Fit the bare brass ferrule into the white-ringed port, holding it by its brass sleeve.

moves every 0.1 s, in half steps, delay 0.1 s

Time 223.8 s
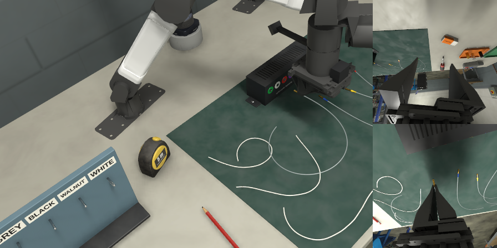C546 R537643403501600506574495567003 L584633495539584463584483552075

R500514539508500497500
R509504524
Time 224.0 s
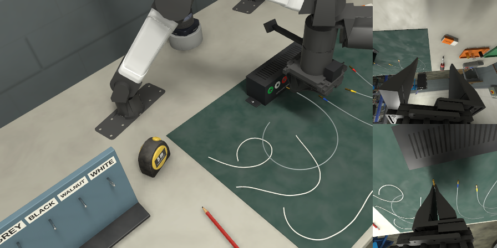C546 R535646408496599509573497568003 L584633495539584463584483552075

R513498515
hold
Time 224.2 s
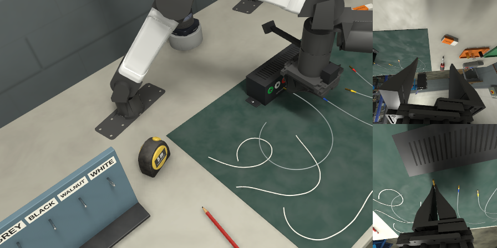C546 R534648410494599510573497568003 L584633495539584463584483552075

hold
hold
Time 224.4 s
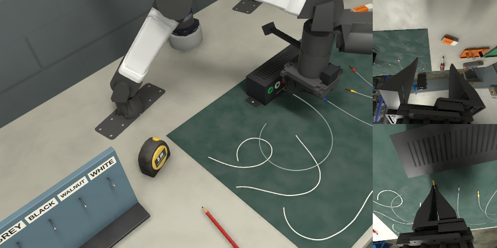C546 R534649410495599510573497568003 L584633495539584463584483552075

R512486512
hold
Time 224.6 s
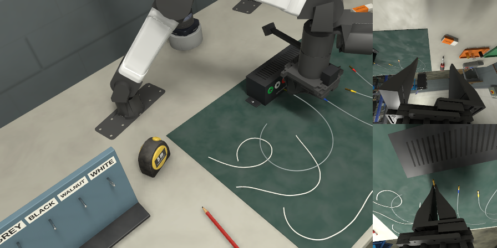C546 R534649410495599510573497568003 L584633495539584463584483552075

R508484517
R504482520
R502480525
